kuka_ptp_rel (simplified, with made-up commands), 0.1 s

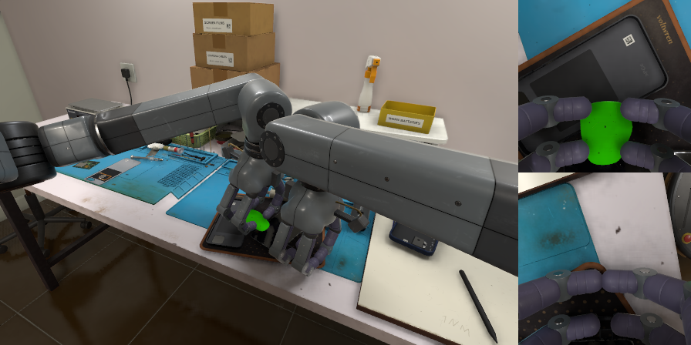R joints 84 6 -95 92 84 -83 -99, 548 176 6, 0 1 -100, -100 -9 0, 0, tips 22 -10 155, 22 7 156, -22 14 156, -22 -14 156. L joints 32 59 -30 104 -120 106 33, 546 328 15, -1 12 -99, 99 10 0, 24, tips 22 22 155, 22 -21 155, -22 -23 156, -22 24 156. Torso joints 511. Camera 219 -45 422, 59 63 -50, 73 -68 1

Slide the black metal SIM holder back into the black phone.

R: PTP_REL {A1 -0.02, A2 -0.19, A3 0.01, A4 -0.18, A5 0.00, A6 -0.02, A7 0.00}
L: GRIP(8.8)
